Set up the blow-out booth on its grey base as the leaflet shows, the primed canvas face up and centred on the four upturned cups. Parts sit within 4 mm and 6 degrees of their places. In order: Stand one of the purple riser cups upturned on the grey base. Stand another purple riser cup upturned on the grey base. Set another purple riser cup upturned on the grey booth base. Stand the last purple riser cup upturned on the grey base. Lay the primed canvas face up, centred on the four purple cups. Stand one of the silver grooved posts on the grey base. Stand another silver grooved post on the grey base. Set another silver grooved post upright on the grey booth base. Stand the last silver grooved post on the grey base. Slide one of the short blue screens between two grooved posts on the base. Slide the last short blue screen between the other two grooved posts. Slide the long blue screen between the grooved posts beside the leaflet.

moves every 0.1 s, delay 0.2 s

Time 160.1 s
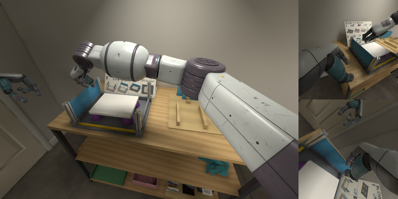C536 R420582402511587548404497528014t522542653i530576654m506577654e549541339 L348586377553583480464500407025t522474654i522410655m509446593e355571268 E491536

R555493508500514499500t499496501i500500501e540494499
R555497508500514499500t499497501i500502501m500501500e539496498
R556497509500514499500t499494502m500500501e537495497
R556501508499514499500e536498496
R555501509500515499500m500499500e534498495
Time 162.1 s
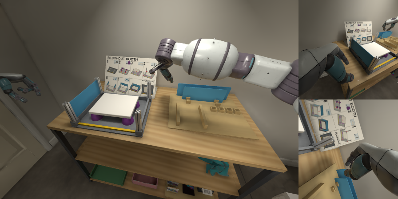C536 R543583419550586513478498597014t521541653i529575654m506575654e617539323 L347586377553583480464500407025t522474654i522410655m509446593e355571268 E491536

R554505508500514500500e517501489
R552509507500512499500e518503488
R551511507501511499500e515504490
R548514506501510499500e515506489
R546516505500509499500e515506489
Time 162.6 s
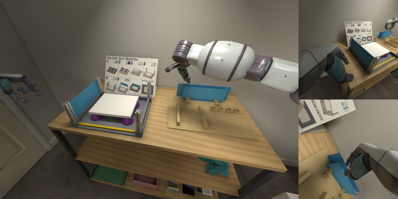C536 R568587422552586503498498600014t521541653i529575654m506575654e626541317 L348586377553583480464500407025t522474654i522410655m509446593e355571268 E491536

R543520504500508499500e513508490
R540520503500507499500e512508490
R532515503501505500500e509505493
R524513501500504500500
R512507501
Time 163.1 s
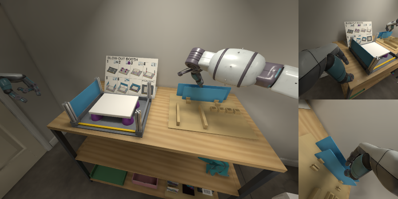C536 R590596424552585496513497599014t521541653i529575654m506575654e633544312 L347586377553583480464500407025t522474654i522410655m509446593e355571268 E491536

hold
hold
hold
R503508500
R506516500501500500500
